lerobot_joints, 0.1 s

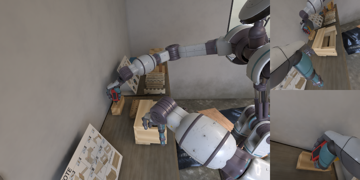R joints 86 34 -83 75 43 -66 67, 901 -207 974, 3 -1 -100, 96 -29 3, 39, tips 4 25 151, 31 80 154, 8 90 155. L joints 44 65 -26 118 87 -72 -20, 567 296 1082, 0 0 -100, -53 85 0, 115, tips 21 10 153, 30 -125 154, 6 -125 155. Torso joints 544. Base. Camera 536 945 1704, 14 -86 -49, -99 -11 -9
{"right_j1.pos": 86.3, "right_j2.pos": 34.5, "right_j3.pos": -83.2, "right_j4.pos": 75.5, "right_j5.pos": 42.5, "right_j6.pos": -65.7, "right_j7.pos": 67.2, "right_grip.pos": 33, "right_thumb_x.pos": 4.5, "right_thumb_y.pos": 25.5, "right_thumb_z.pos": 150.9, "right_index_x.pos": 31.1, "right_index_y.pos": 80.1, "right_index_z.pos": 154.0, "right_middle_x.pos": 7.9, "right_middle_y.pos": 90.3, "right_middle_z.pos": 155.5, "left_j1.pos": 43.7, "left_j2.pos": 64.6, "left_j3.pos": -25.5, "left_j4.pos": 117.7, "left_j5.pos": 86.7, "left_j6.pos": -72.2, "left_j7.pos": -20.4, "left_grip.pos": 97, "left_thumb_x.pos": 21.4, "left_thumb_y.pos": 10.0, "left_thumb_z.pos": 152.7, "left_index_x.pos": 29.9, "left_index_y.pos": -125.4, "left_index_z.pos": 154.5, "left_middle_x.pos": 5.9, "left_middle_y.pos": -125.3, "left_middle_z.pos": 154.8, "t1.pos": 543.8, "forward.pos": 0.0, "left.pos": 0.0, "turn_left.pos": 0.0}

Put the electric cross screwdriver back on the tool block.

{"right_j1.pos": 86.3, "right_j2.pos": 34.5, "right_j3.pos": -83.2, "right_j4.pos": 75.4, "right_j5.pos": 42.6, "right_j6.pos": -65.6, "right_j7.pos": 67.1, "right_grip.pos": 44, "right_thumb_x.pos": 14.4, "right_thumb_y.pos": 19.5, "right_thumb_z.pos": 151.9, "right_index_x.pos": 30.1, "right_index_y.pos": 93.1, "right_index_z.pos": 154.0, "right_middle_x.pos": 6.9, "right_middle_y.pos": 98.3, "right_middle_z.pos": 154.5, "left_j1.pos": 43.8, "left_j2.pos": 64.6, "left_j3.pos": -25.5, "left_j4.pos": 117.7, "left_j5.pos": 86.7, "left_j6.pos": -72.2, "left_j7.pos": -20.4, "left_grip.pos": 97, "left_thumb_x.pos": 21.4, "left_thumb_y.pos": 9.5, "left_thumb_z.pos": 153.1, "left_index_x.pos": 29.8, "left_index_y.pos": -125.6, "left_index_z.pos": 154.7, "left_middle_x.pos": 5.9, "left_middle_y.pos": -125.3, "left_middle_z.pos": 154.8, "t1.pos": 543.7, "forward.pos": 0.0, "left.pos": 0.0, "turn_left.pos": 0.0}
